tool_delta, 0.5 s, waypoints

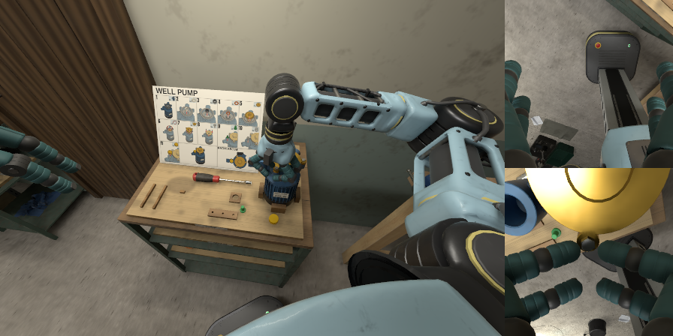R 57 385 311, 0 100 0, 86 0 -52, 12, tips 19 -14 109, 19 14 109, -19 14 109, -19 -13 109. L -305 185 124, 0 100 0, 91 0 41, 112, tips 19 66 131, 19 -66 131, -19 -66 131, -19 66 131. Base. Head -24 49. Camera 1391, 0 75 66, 100 0 0

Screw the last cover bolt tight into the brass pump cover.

R500499501500500507488t500506500i500491500m500491500r500509500 L500500500 B500500500
